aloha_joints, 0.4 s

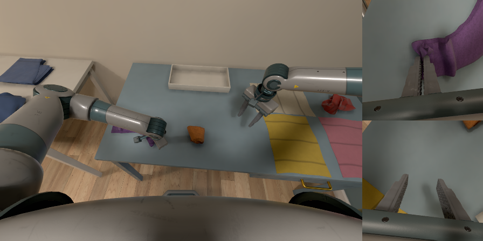R joints 86 57 -108 118 -103 72 -59, 502 -313 988, 1 0 -100, 84 55 1, 60. L joints 65 28 -113 116 41 -83 47, 458 136 837, 23 15 -96, 79 55 27, 5. Torso joints 872. Base. Head 0 58. Camera 124 -2 1583, 53 0 -85, 0 -100 0
[1.137, 0.480, -1.971, 2.032, 0.722, -1.452, 0.820, 0.04, 1.492, 1.000, -1.881, 2.067, -1.804, 1.258, -1.037, 0.47, 0.872, 0.000, 0.000, 0.000, 0.000, 1.011]

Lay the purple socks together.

[1.147, 0.501, -1.944, 2.045, 0.794, -1.410, 0.785, 0.00, 1.493, 1.001, -1.881, 2.068, -1.804, 1.258, -1.036, 0.47, 0.872, 0.000, 0.000, 0.000, 0.002, 1.011]
